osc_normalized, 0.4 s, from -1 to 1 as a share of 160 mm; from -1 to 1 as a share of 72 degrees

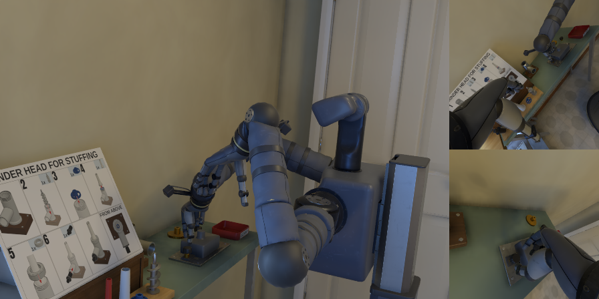R 494 62 79, 0 0 -100, 67 -74 0, 21, tips 15 22 124, 15 72 125, 7 43 74, -10 40 66, -21 39 60. L 251 350 317, 0 0 -100, -94 34 0, 96, tips 15 12 123, 21 -106 124, 4 -106 125, -13 -107 122, -28 -104 102. Base. Camera -262 1520 669, 40 -90 -19, -91 -42 7

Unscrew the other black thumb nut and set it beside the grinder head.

[-0.001, -0.004, -0.056, 0.000, 0.000, 0.000, 0.56, 0.000, 0.000, 0.000, 0.000, 0.000, 0.000, 0.000, 0.000, 0.000, 0.000, 0.000, 0.000, 0.000, 0.000, 0.000, 0.000, 0.000, 0.000, 0.000, 0.000, 0.000, -1.00, 0.000, 0.000, 0.000, 0.000, 0.000, 0.000, 0.000, 0.000, 0.000, 0.000, 0.000, 0.000, 0.000, 0.000, 0.000, 0.000, 0.000, 0.000]
